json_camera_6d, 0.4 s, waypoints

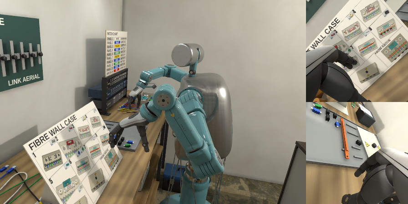R -126 33 1432, -8 95 30, -74 15 -65, 29, tips 15 16 124, 15 77 125, 6 44 74. L -79 151 745, -8 95 30, 97 14 -18, 96, tips 15 12 123, 21 -106 124, 4 -106 125. Base. Camera 574, 8 -95 -30
{"right": {"position": [-0.126, 0.033, 1.432], "rotation": [0.665, 0.274, -0.695, -0.743, 0.148, -0.653], "gripper": 0.029, "thumb": [0.015, 0.016, 0.124], "index": [0.015, 0.077, 0.125], "middle": [0.006, 0.044, 0.074]}, "left": {"position": [-0.079, 0.151, 0.745], "rotation": [0.218, -0.278, 0.936, 0.973, 0.141, -0.185], "gripper": 0.096, "thumb": [0.015, 0.012, 0.123], "index": [0.021, -0.106, 0.124], "middle": [0.004, -0.106, 0.125]}, "base": [0.000, 0.000, 0.000]}

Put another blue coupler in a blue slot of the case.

{"right": {"position": [-0.170, 0.079, 1.277], "rotation": [0.873, 0.217, -0.437, -0.481, 0.228, -0.847], "gripper": 0.029, "thumb": [0.015, 0.016, 0.124], "index": [0.015, 0.076, 0.125], "middle": [0.006, 0.044, 0.074]}, "left": {"position": [-0.079, 0.151, 0.745], "rotation": [0.219, -0.279, 0.935, 0.972, 0.142, -0.186], "gripper": 0.096, "thumb": [0.015, 0.012, 0.123], "index": [0.021, -0.106, 0.124], "middle": [0.004, -0.106, 0.125]}, "base": [0.000, 0.000, 0.000]}
